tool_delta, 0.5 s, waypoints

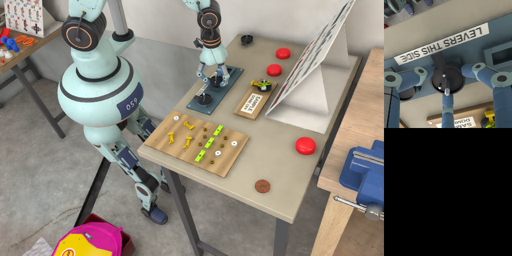R -21 707 898, -1 100 0, 99 1 14, 46, tips 0 -32 146, 27 15 146, -27 15 146. Base. Camera 744, -11 72 68, 99 16 0

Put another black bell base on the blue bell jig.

R500500512500500499486t500510497i487494496m513493496
